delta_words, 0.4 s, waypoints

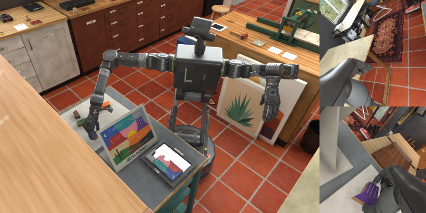R -384 1123 947, 0 100 -1, -40 -1 -92, 29, tips 15 16 124, 15 77 125, 6 44 64, -10 41 57, -21 41 52. L 562 871 909, 0 100 0, 14 0 99, 96, tips 15 12 123, 21 -106 124, 4 -106 125, -13 -107 122, -28 -104 102. Base. Camera 1913, 1 68 73, 100 -1 0

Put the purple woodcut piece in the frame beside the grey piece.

R left 7 up 113 away 21 cw 15 close 15t501515498i501486498m500500499r500500500l500500500 L away 1 tipaway 0 B500500500
